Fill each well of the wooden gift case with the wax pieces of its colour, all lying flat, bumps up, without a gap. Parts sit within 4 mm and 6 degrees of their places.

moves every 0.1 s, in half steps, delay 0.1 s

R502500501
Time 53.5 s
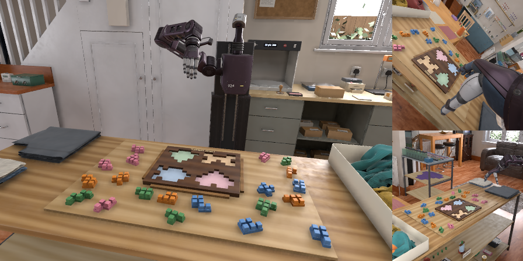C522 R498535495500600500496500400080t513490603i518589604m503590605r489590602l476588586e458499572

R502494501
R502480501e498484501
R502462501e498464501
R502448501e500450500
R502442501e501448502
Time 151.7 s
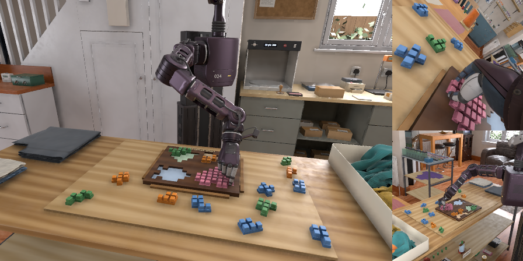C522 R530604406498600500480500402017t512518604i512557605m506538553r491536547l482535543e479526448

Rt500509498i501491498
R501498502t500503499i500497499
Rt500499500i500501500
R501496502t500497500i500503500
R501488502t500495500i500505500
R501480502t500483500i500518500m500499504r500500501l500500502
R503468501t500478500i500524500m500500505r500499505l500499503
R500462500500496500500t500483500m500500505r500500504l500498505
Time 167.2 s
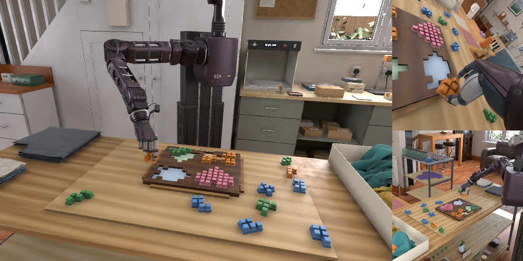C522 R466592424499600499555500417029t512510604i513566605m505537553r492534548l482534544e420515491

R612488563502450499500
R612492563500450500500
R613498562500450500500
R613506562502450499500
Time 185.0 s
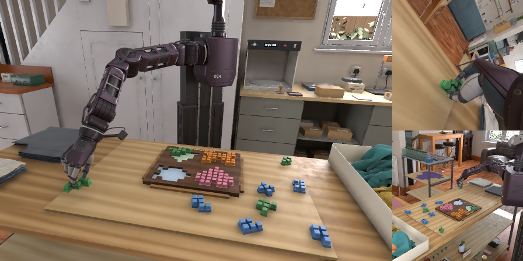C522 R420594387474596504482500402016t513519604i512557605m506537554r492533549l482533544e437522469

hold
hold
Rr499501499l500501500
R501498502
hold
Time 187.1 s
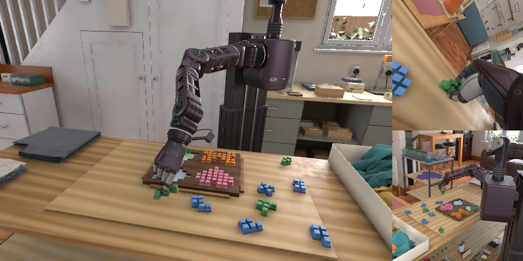C522 R485590375474597504483500402016t513519604i512557605m506538553r491535547l482535543e498521459

B516523500
B509513500
hold
hold
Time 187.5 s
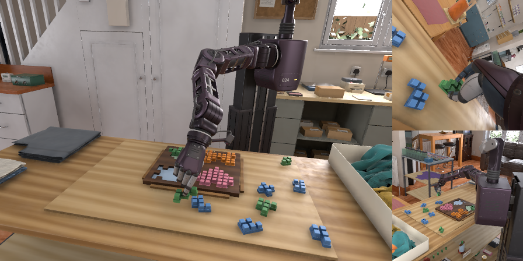C522 R496590373474597504483500402016t513519604i512557605m506538553r491535547l482535543e511521456

hold
hold
hold
hold
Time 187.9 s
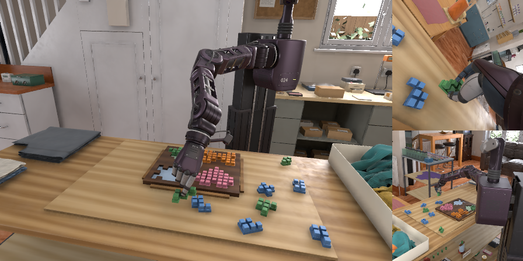C522 R495590373475597504483500402016t513519604i512557605m506538553r491535547l482535543e511521456

hold
hold
R501494504
R503482503e502484499
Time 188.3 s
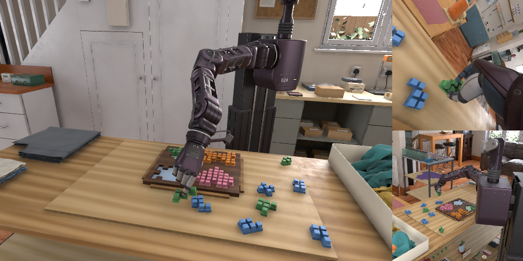C522 R495590373474597504483500402016t513519604i512557605m506538553r491535547l482535543e511520456

R503464501e502466499
R503450501e501458497
R503446503e499458503
R501450504e499456503
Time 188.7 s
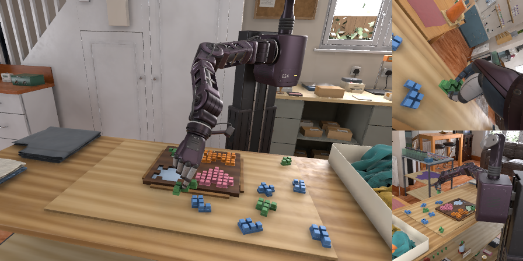C522 R495583373474597504483500402016t513519604i512557605m506538553r491535547l482535543e510515456

R501464504e505458496
hold
hold
hold
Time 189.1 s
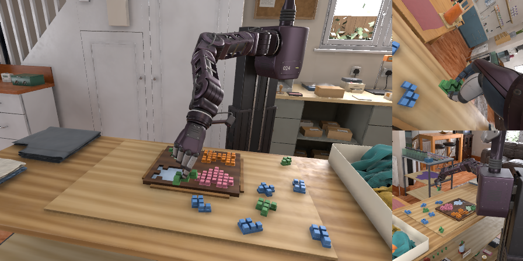C522 R495577373475597504483500402016t513519604i512557605m506538553r491535547l482535543e511508456

R501496502
hold
hold
R501500514500508500500
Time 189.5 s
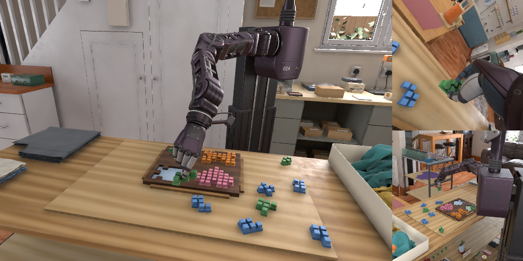C522 R495577373474597504483500402016t513519604i512557605m506538553r491535547l482535543e511508456

R498506533500520500500
R494514561500538500500
R490518584500552500500
R486522600500564500500
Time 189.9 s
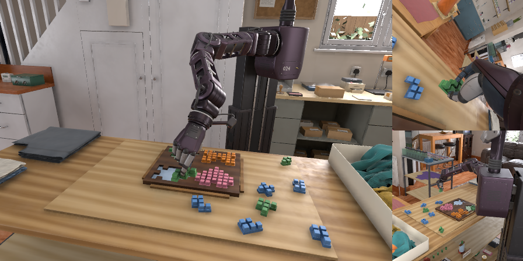C522 R494579381476597509467500406016t513519604i512557605m506538553r491535547l482535543e508507459

R484524612500572500500
R483528619502576499500
R483528619502576499500
R481530621502576499500
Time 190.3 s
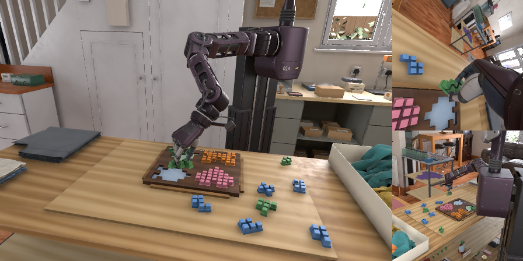C522 R491584402482597518428500431016t513518604i512557605m506538553r491535547l482535543e502507467

R483528621502576499500
R483530621502578499500
R483530619502578499500
R483526610502572499500
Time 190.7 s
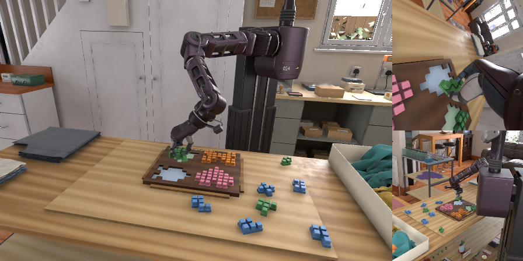C522 R488590425493597524403500474016t513518604i512557605m506538553r491535547l482535543e498507473

R486522596502562499500
R491516575502546499500
R494512556502534499500
R496514534502522499500
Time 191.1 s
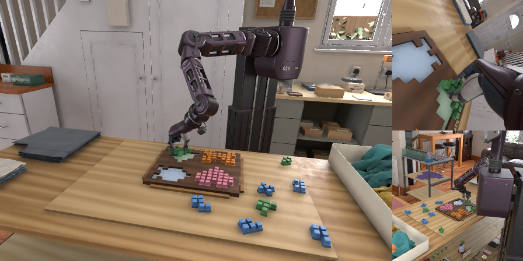C522 R485594442503597525401500512016t513518604i512557605m506538553r491535547l482535543e496506477

R500518515
R501518504
R502512499
hold
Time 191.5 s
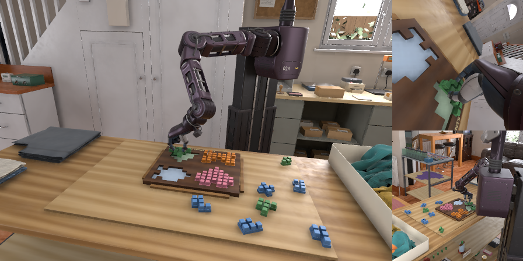C522 R485598445505597525402500519016t513518604i512557605m506538553r491535547l482535543e496507477

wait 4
R502500499
hold
hold
hold
R503504501502500499500
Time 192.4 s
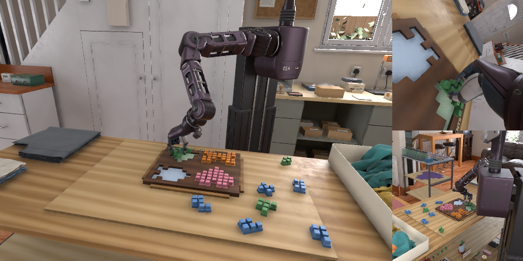C522 R484598445505597525402500519016t513518604i512557605m506538553r491535547l482535543e496507476

R501512502501500497500
R500516500
R500514500
R502510499
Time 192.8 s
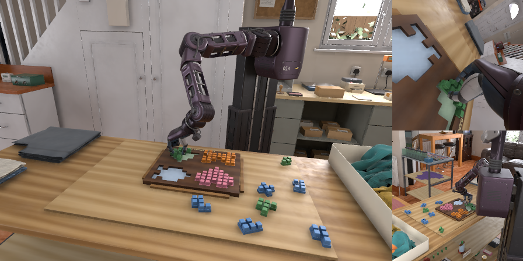C522 R484601445506596526402501519016t513518604i512557605m506538553r491535547l482535543e497508475

R503510501
R503510501
R503512501
R500508500500498500500
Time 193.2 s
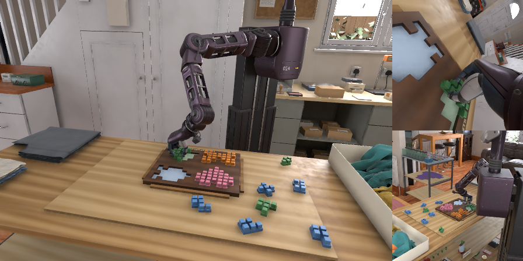C522 R484603445506596526402501519016t513518604i512557605m506538553r491535547l482535543e498509473

R500506500
hold
hold
hold
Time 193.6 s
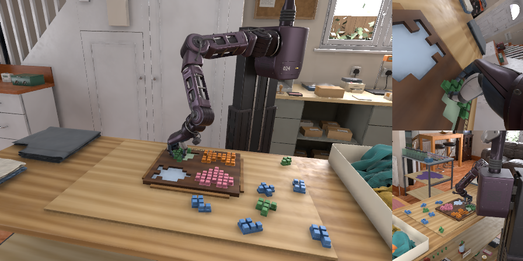C522 R484604445506596526402501518017t513518604i512557605m506538553r491535547l482535543e498509473

R502500499t501506499i501494499
R502498499t501500500i500500501
Rt500498500i500502500
R502496499t500496500i500504500
R502490499t500490500i500512499m500499502r500500501l500500501
R503480501t500485500i500516500m500499505r500498503l500499503
R503468501t500490500r500499505
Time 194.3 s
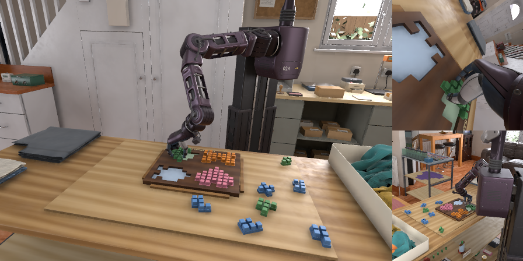C522 R484603444506596526402502518027t513511605i512565605m506538554r491535548l482535544e498509473

R504462499m500500505l501498505
R518470486498492501500m500500505r500500502
R537482468494484502500r500500502l501499503
R562488445490472502500
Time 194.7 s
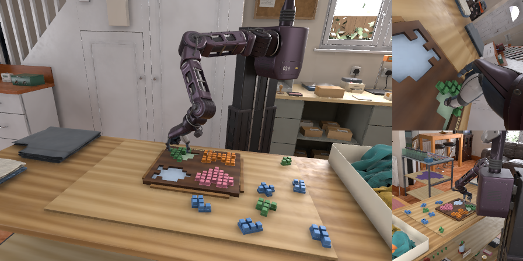C522 R486597443505597525401501515040t512504605i512575605m506537560r491534552l482533548e496507476

R581488427487464501500r500500502l500500501
R593486416485458500500r500500502
R601486408482454498500
R601488408482452498500e533506448
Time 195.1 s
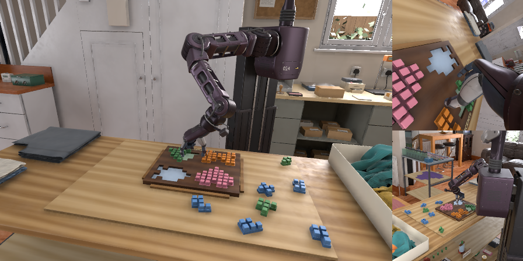C522 R501595428500599517400501490040t513503605i512575605m506537562r491534555l482533550e499508471

R603490407483452496500
R601488406483452496500
R601492408484452493500
R602494406484452491500
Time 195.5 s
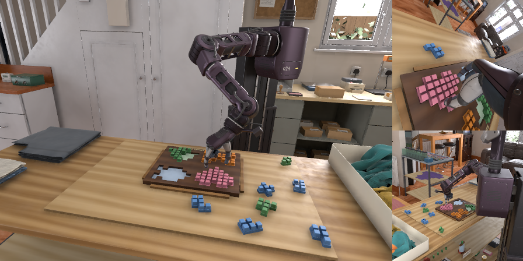C522 R520593410498600506409501459040t513503605i512575605m506537562r491534555l482533550e506510461

R601498406486452491500
R599502407485452489500
R601504406485452489500e554510457
R601508406486452486500e560512457
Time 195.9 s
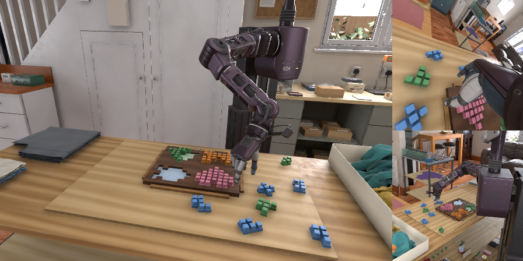C522 R540593391504600497426501432040t513503605i512575605m506537562r491534555l482533550e515512452

R601510406488452485500e564516460
R597516408490452485500e571524461
R594518407490452485500e581528461
R585520417490458487500
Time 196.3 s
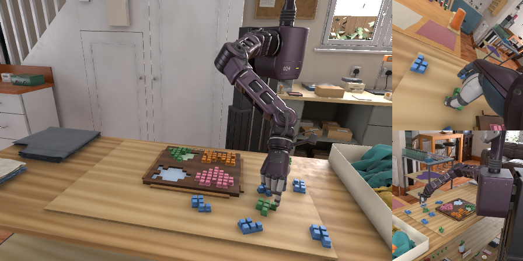C522 R559595373515599493452501412040t513503605i512575605m506537562r491534555l482533550e528515444

R571520431493466488500
R551516450494476491500
R535512463495482493500
R516508481
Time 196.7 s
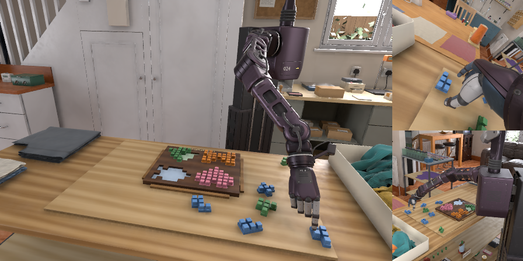C522 R573599360524597494472501404040t513504605i512575605m506537562r491534555l482533550e544521439

R506506493
hold
hold
R500500504
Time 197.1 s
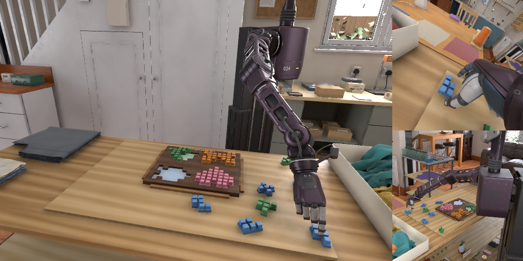C522 R574600358525597494475500403040t513504605i512575605m506537562r491534555l482533550e549524439

hold
hold
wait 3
R500496504
hold
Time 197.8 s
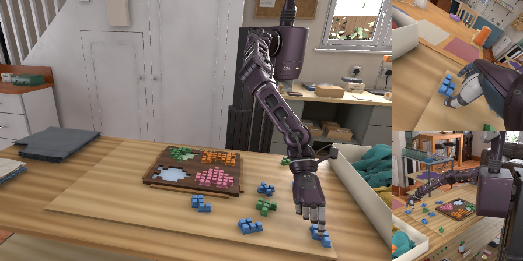C522 R574600358525597494474500403040t513504605i512575605m506537562r491534555l482533550e548524439

hold
hold
R501508502500496500500t500505500i500495500
R502518499500494500500t500511500i500489500
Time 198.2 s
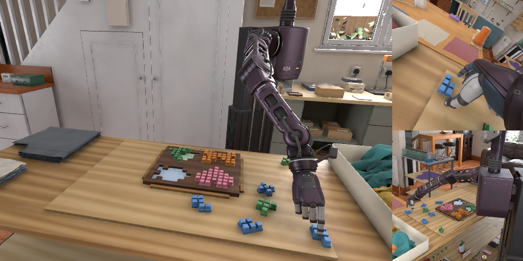C522 R574600358525597493474500403040t513504605i512575605m506537562r491534555l482533550e548524439

R500522500500494500500t500511500i500489500
R500518500t500510500i500489500
R501514502t500509500i500492500
R501510504t500508500i500494500
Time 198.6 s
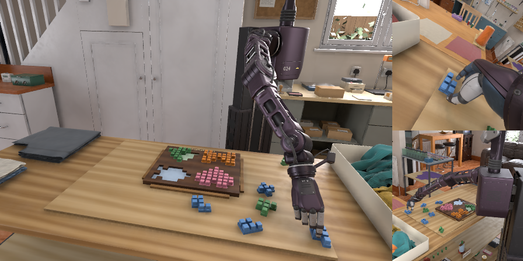C522 R574604358525597495478501403023t513514605i512563606m506537562r491534555l482533550e551528439

Rt500499500
Rt500503499i501492498
Rt501507498i502487497m500500497r500500497l501500498
Rt501511498i502487497
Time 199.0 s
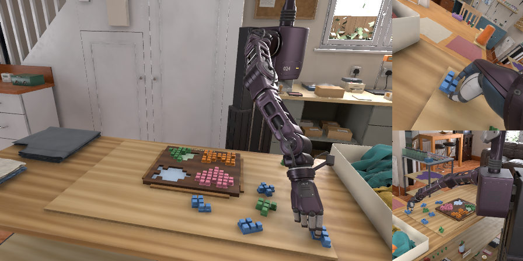C522 R574605358525597495477500403018t513518605i512559606m506537562r491534555l482533550e552530440

Rt501513497i502488497
R501494502m500500497r500500498l501500498
R501486502r500500498
R501472502t501512497m500500497r500500498l500500498
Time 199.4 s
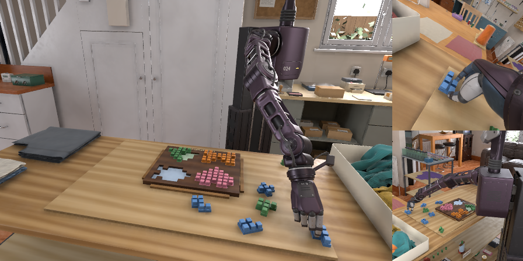C522 R574606358525597495478500403016t513518604i513557605m506537558r492534552l483533548e552530440

R500456504
R489454511500504500500m500500498r500500498l500500498
R473466524500514500500
R448478538500526500500m500500498r500501498l500501498e432462512
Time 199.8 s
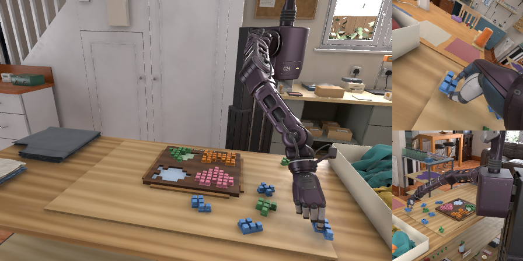C522 R573599358525597494477500403016t513518604i513557605m506537555r492534550l482533545e547524439

R426482553500536500500e415464525
R407478563499546498500e407470532
R395476572500552500500e407472541
R389476574500554500500m500501499r500501499l500501499
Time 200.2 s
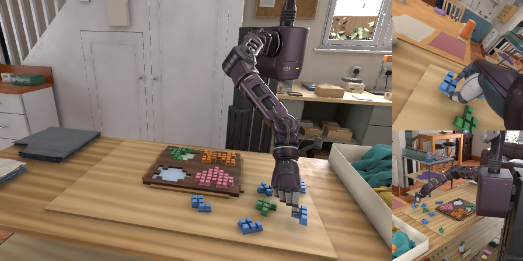C522 R560595366523597489456500410016t513518604i513557605m506537554r492534548l482534544e532517443

R388478575502556499500
R388482575502556499500
R388486575502556499500
R388490575500556500500
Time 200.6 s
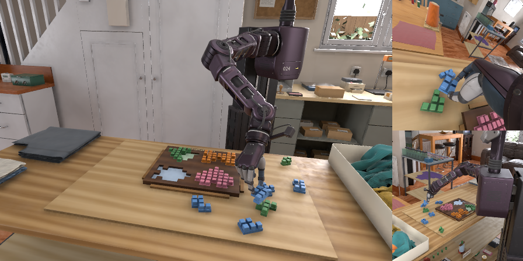C522 R539591380518596481427500432016t513518604i513557605m506538553r492535547l482534543e516513452

R389494572500556500500
R389498574503556501500
R389502572503556501500
R389508572503556501500
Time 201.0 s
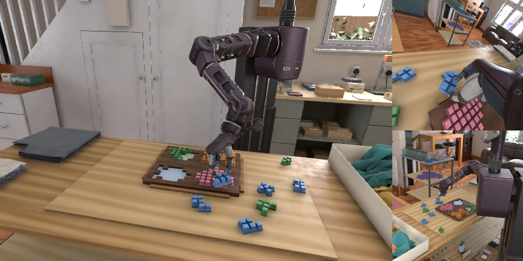C522 R516590393510596475407500463016t513518604i513557605m506538553r492535547l482535543e506511462

R391514571500556500500
R398518568500552500500
R411518559500544500500
R432516544501536502500
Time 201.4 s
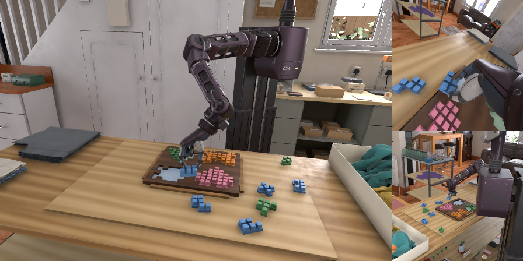C522 R495592407501596473400501499016t513518604i513557605m506538553r492535547l482535543e500509470

R451514533501526502500
R471516520501516502500
R487520511
R499518503500502500500
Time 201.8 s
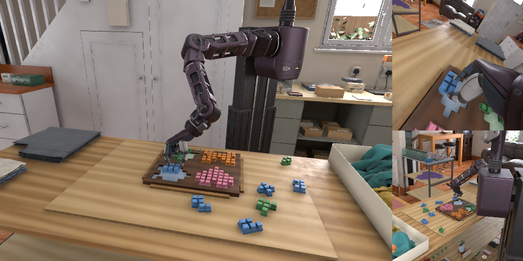C522 R484595414495596474402500518016t513518604i513557605m506538553r492535547l482535543e499509471

R502512499
R502506499
hold
hold
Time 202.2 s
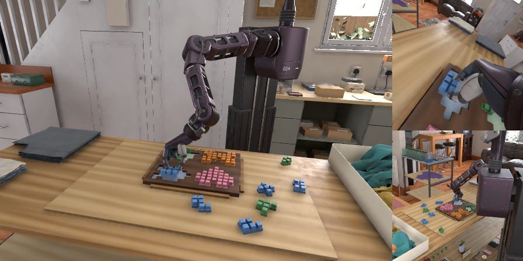C522 R483598414495596474402500519016t513518604i513557605m506538553r492535547l482535543e500510470

hold
hold
hold
R504498499t502512498r500501499l500501500
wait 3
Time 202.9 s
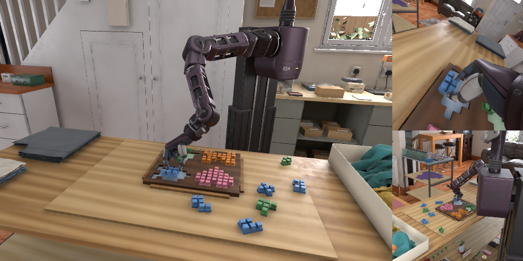C522 R483598414495597474402500519017t514518604i513557605m506538553r492536547l481535543e500511469

R503506503
R504512505498502501500
R503514503
R503514501e509504486
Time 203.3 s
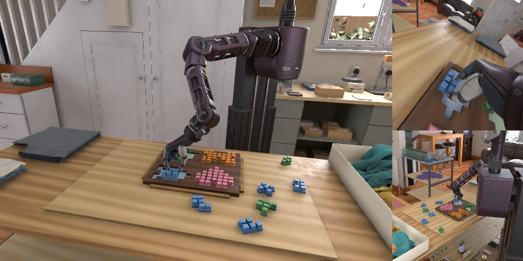C522 R483600414495596474402500519016t514518604i513557605m506538553r492536547l481535543e501511469

R501512502
R500510500
R501510502
R503510501
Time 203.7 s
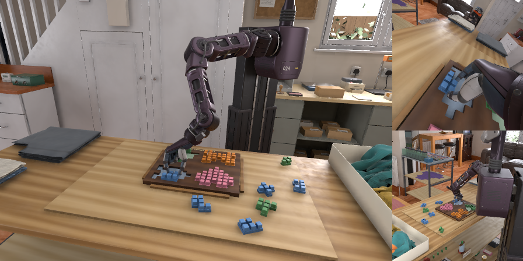C522 R483603414495596473402500519016t514518604i513557605m506538553r492536547l481535543e502512467

R503508501
R502506499
hold
hold
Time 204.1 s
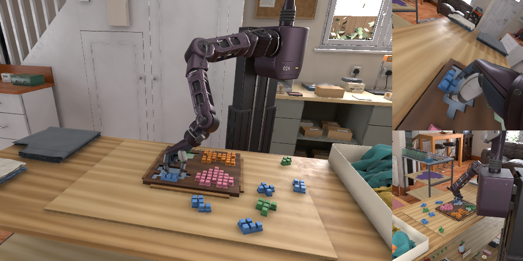C522 R483604414495596473402500520016t514518604i513557605m506538553r492536547l481535543e503513466

R502494499
R502484499
R502478499
R503478501
